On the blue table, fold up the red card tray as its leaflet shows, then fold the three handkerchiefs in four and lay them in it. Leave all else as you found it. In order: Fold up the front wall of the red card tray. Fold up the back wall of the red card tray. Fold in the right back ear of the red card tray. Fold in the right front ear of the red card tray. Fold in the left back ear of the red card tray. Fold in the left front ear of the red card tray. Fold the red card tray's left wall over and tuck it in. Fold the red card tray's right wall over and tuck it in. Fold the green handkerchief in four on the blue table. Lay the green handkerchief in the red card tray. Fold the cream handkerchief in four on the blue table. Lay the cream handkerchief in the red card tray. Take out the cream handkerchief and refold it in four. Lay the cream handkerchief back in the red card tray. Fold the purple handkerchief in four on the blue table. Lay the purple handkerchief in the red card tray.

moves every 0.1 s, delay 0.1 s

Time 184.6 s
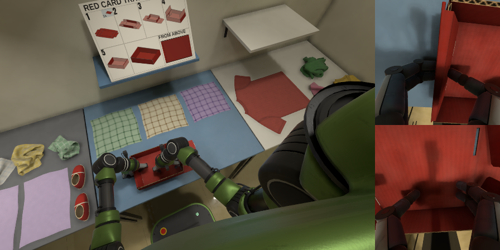C559 R473729321501600501593499537070t500456644i512543645m488543645e548655266 L432731314499600500593500537017t500525627i512491630m488491630e443655229

Rm500500502 Lm500514491
L500498500
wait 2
Rt500498501m500501501 L500499500
hold
R502507499
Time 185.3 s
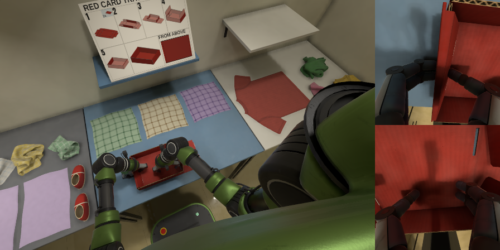C559 R473729321501600501593499537070t500456644i512543646m488543646e547655266 L432731314499600500593501537016t500525627i512492630m488492630e443655228

Ri500502500
hold
hold
Rt500499500 L500499500500500499500
L500499500501500498500
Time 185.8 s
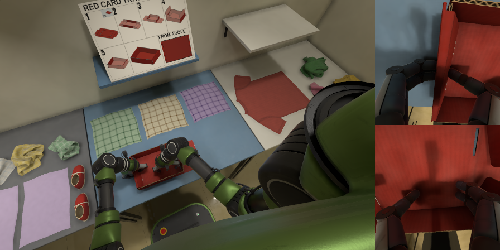C559 R473729321500600500593500537070t500456644i512543645m488543645e547655266 L432731314500600500593500537016t500525627i512492630m488492630e443655228

L499499500502500495500
L498498499503500493500
Rm500501500 L498498499503500492500
Ri500502500 L498498499503500492500
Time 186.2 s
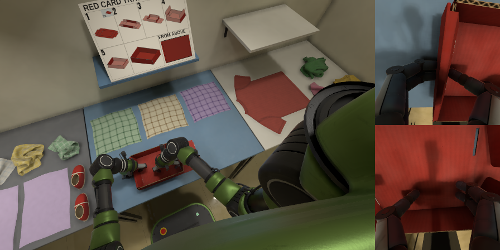C559 R473729320500600500593500537070t500456644i512543645m488543645e547655266 L432731314507600503593493537016t500526628i512493630m488493630e442655228

L498498499503500493500
L498498499502500495500
Rm500502501
L499498500501500498500
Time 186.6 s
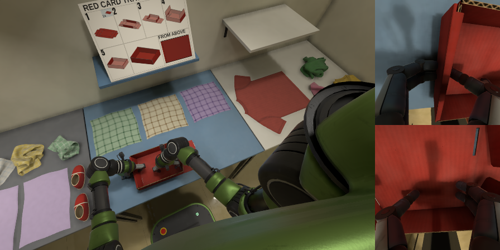C559 R473729320500600500593500537070t500455644i512543645m488543645e547655266 L432731314512599505592487536017t500527629i512493630m488493630e442655229

R501508499
hold
hold
Ri500502501 L499498500498500504500
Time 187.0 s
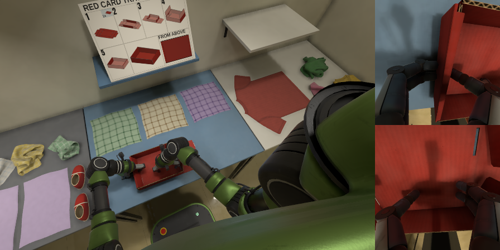C559 R473729321500600500593500537070t500456644i512543645m488543645e547655266 L432731314513599506592486536017t500527629i512493630m488493630e442655229

L499498500496500509500t500483491i500511492m500511492
L499497500495500513500
L499497499495499515500
Rm500502502 L499498499494499515500
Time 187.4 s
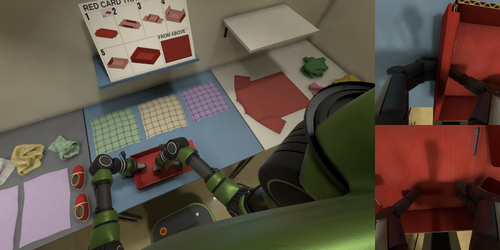C559 R473729321500600500593500537070t500456644i512543645m488543645e547655266 L431731314500600500593500537016t500526628i512493630m488493630e442655228

Rt500500501 L499498499494500515500
L499498500494500515500
Ri500503501 L499498500494500515500t500486494i500512491m500512491
L499498500494500515500
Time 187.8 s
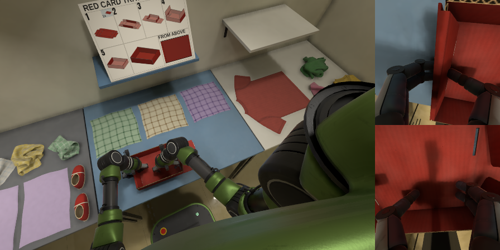C559 R473729321500600500593500537070t500456645i512543645m488543645e547655266 L431731314485599494592516536014t500523626i512493630m488493630e443655229

Rm500502501 L499498500494500515500t500489496i500512490
R503508499 L500498500494500515500
Rt500499500 L501498500495500515500t500489497i500515490m500515490
L501498500496500511500
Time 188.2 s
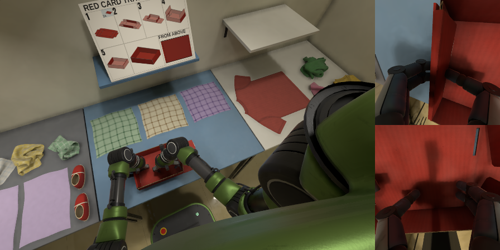C559 R473729321500600500593500537070t500456645i512543646m488543646e547655266 L430731313468594487587535535008t500519625i512495629m488495630e443655231

hold
Rt500499500 Lt500491498i500514491m500514491
Ri500502500
Rm500501501
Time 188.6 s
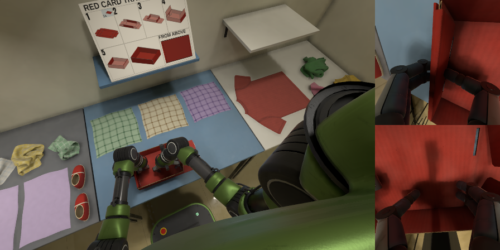C559 R473729321500600501593499536070t500456644i512543646m488543646e548655266 L430730313461591485584542534004t500518626i512497630m488497630e444654232

Rt500499500 Li500513489m500514489
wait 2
Rt500499500i500502500 L502501501500500500500
L502502500
Ri500501500m500501501 L502503500
L502504500
L502505500
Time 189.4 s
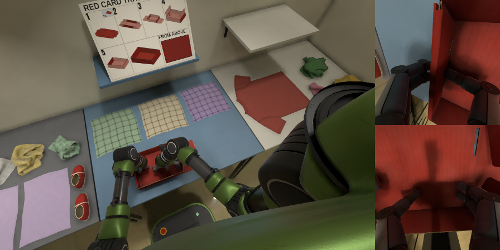C559 R473729321501600501593499536070t500456644i512543645m488543645e547655266 L430730314462591485585541534004t500518626i512497630m488497630e444654232

L502506500t500492498i500514488m500514488
R502508498 L502506500
hold
hold
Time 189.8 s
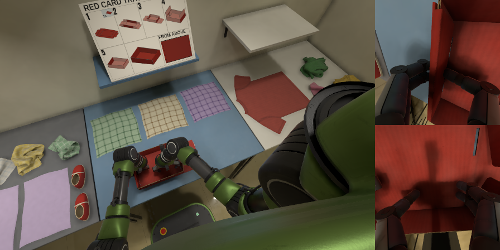C559 R473729321500600501593499536070t500456644i512544645m488544645e547655267 L430731314462591485585541534004t500517625i512497629m488497629e444654233

hold
Rm500500501
Lt500493499i500515488m500515488
Ri500500501
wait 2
Rt500498501 L501505500t500497502i500512491m500512491
Rm500499501 Lt500499503i500511492m500511492
Ri500499501 L500504499t500500503i500509493m500510493
Ri500499500 L499504499t500501502m500509493
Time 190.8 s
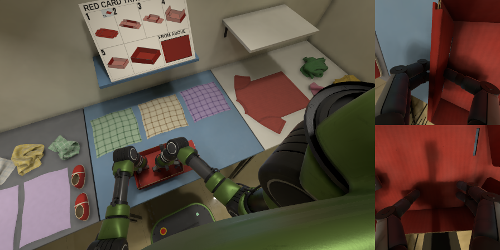C559 R473729321500600501593499536070t500456644i512544645m488543645e547655266 L430731314462591485585541534004t500518626i512497629m488497629e444654233

Li500508494m500508494
Li500507495m500507495
hold
Lt500499501
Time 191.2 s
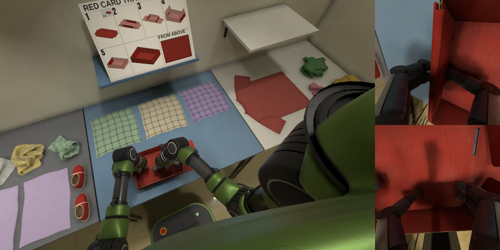C559 R473729321500600501593500536070t500456644i512543645m488543645e547655266 L430731313462591485585541534006t500520628i512497629m488497629e443654232

Rt500499500 Li500506496
Lt500500501m500506496
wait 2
L501503499501500497500i500505497
L501503499502500494500m500505497
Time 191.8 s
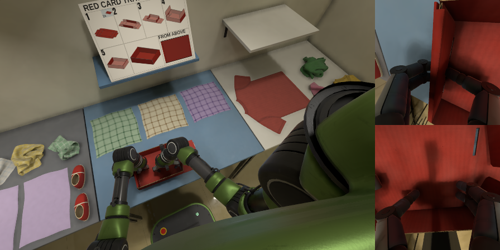C559 R473729321500600501593500536070t500456644i512543645m488543645e547655266 L430731313462591485585541534007t500521628i512497628m488497628e444654232

L501502500504500490500
L501501500505500487500
L501500500506500485500
L501500500506500485500t500498500i500504498
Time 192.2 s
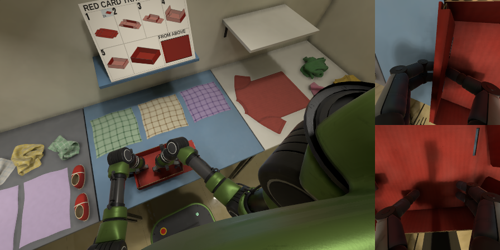C559 R473729321500600501593500536070t500456644i512543645m488543645e547655266 L430731313471595489588531535007t500522629i512498628m488498628e443655230

L501499500506500484500t500497499m500504498
Ri500499501 L501498500506500484500
L501498500506500485500t500496498i500504498m500504498
L502498500505500488500
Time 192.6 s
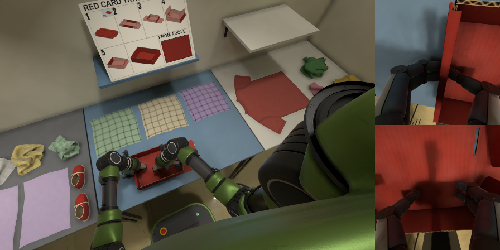C559 R473729321500600500593500536070t500456644i512543645m488543645e548655266 L430731313490599496592511537006t500522629i512498628m488498628e443655228

L502498500504500491500m500505498
L501498500503500493500
Lm500505497
hold
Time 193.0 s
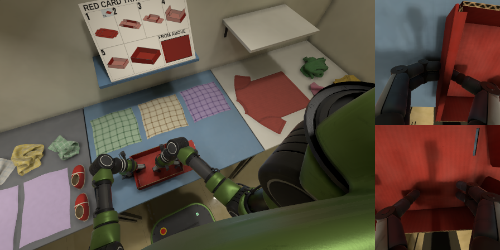C559 R473729321500600501593499536070t500456644i512543645m488543645e548655266 L431731313503600502593496537006t500521629i512498629m488498629e443655228

hold
Ri500498500
Li500504498
Lt500495498i500505497m500506496
R502503498 Lt500490495i500508495m500509494
R502497498 L501500500t500487492i500510493m500511492
R502486498 L500500500t500487492
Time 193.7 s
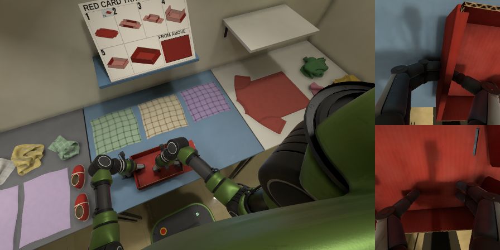C560 R474729320500600500593500537070t500455644i512542645m488543646e548655265 L431731313504600502593496537005t500521629i512499629m488499629e443655228

R501474499i500500501 L500500499t500486492i500511493m500512492
R502463500t500501500i500501500 L500500498
R504460501m500500499 Lt500487493
R512465507498500503500
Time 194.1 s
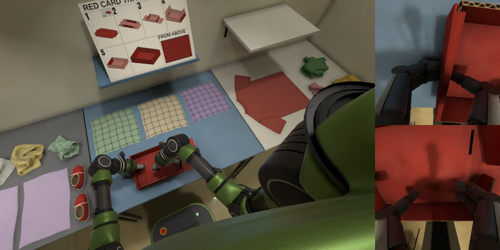C560 R474720320500600500593500537070t500455644i512542646m488543646e549655264 L431731313504600502593496537004t500520628i512499629m488499629e443655227

R521474514497500507500
R530484521496500510500
R536490525495500511500
R539493526495500512500
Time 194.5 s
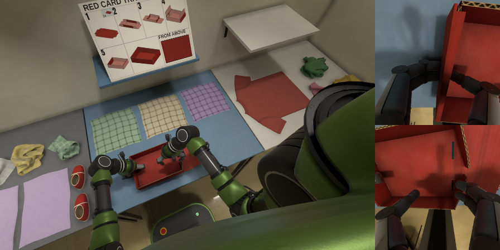C560 R481711326491600497593510537070t500456644i512543645m488543645e550655262 L430731313504600502593496537004t500520628i512499629m488499629e443655228

R539494527495500512500
R539496527495500512500
R539498528495500512500
R538504527495500513500
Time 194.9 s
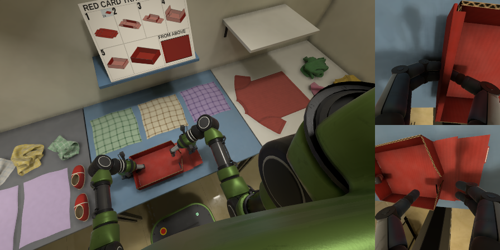C560 R494709335476597490590526535070t500456644i512543645m488543645e547655263 L430731313504600502593496537004t500520628i512499629m488499629e443655228

R536509527495500514500
R532514525494500513500
R528515522495500511500
R522512517496500509500 Li500510494m500511492
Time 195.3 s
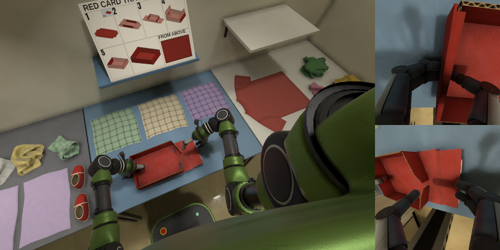C560 R506713344460590484584543533070t500456644i512543645m488543645e545655272 L430731313504600502593496537004t500520628i512499629m488499629e442655227

R516509512498500506500
R509505506499500503500
hold
R501500500500500500500
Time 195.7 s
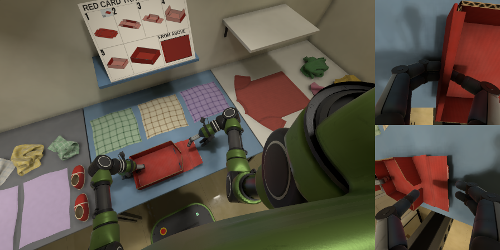C560 R511716348453586481580551531070t500456644i512543645m488543645e546654281 L430731313504600502593496537004t500520628i512499629m488499629e442655227

hold
hold
R500499499
hold
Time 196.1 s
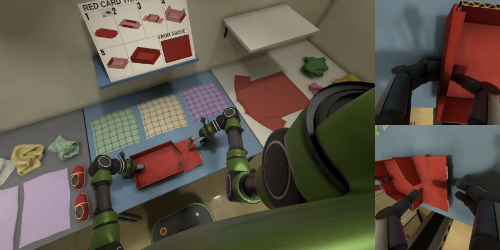C560 R511716349453586481580551531070t500456644i512543645m488543645e546654281 L430731313504600502593496537004t500520628i512499629m488499629e442655227

hold
L500500498
hold
hold
R500502498t500509489i500492489m500492489
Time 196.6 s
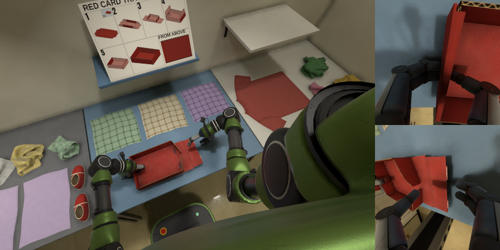C560 R511715348453586481580550531070t500456644i512543645m488543645e546654281 L430731313504600502593496537004t500520628i512499629m488499629e443655227

R500504498t500511490i500492493m500492493 L500500499500500499500
R500507497t500509498i500494499m500494499 L500500499501500498500
R500510497t500502494i500497494m500497494
R500513496t500501493i500498493m500498493 L499500499501500498500t500486492
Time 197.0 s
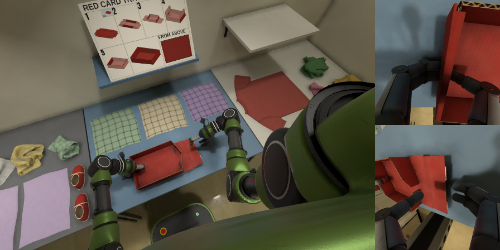C560 R511717348453586481580551531052t500466638i512535640m488535640e546654281 L430731313505600502593494537004t500520628i512499629m488499629e442655227

R500515496t500500493i500499493m500499493 L499500499501500498500
R501516495t500500499i500502500m500502500
R501517495t500507498i500495499m500495499
R500515495501500500500t500502499i500498498m500498498
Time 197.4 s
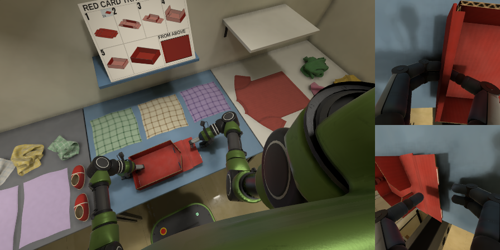C560 R511723347453586481580551531050t500466631i512533634m488533633e546654282 L430731313507600503593492537004t500520628i512499629m488499629e442655227

R500514495t500504498i500497498m500497498
R500510496t500498499i500501498m500501498
R500507497t500498500m500501499
R497504497
